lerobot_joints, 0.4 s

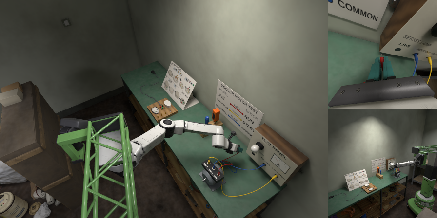R joints 41 70 94 64 -53 -33 111, 441 -714 142, -3 -73 -68, -77 -42 49, 12. Torso joints 523. Base. Camera -170 -177 1336, 69 -8 -72, -21 -97 -10
{"j1.pos": 41.2, "j2.pos": 70.1, "j3.pos": 94.0, "j4.pos": 64.0, "j5.pos": -53.3, "j6.pos": -33.3, "j7.pos": 110.9, "grip.pos": 12, "t1.pos": 523.0, "forward.pos": 0.0, "left.pos": 0.0, "turn_left.pos": 0.0}

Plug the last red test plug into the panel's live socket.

{"j1.pos": 47.7, "j2.pos": 68.0, "j3.pos": 92.8, "j4.pos": 58.4, "j5.pos": -47.8, "j6.pos": -24.9, "j7.pos": 111.9, "grip.pos": 0, "t1.pos": 523.0, "forward.pos": 0.0, "left.pos": 0.0, "turn_left.pos": 0.0}
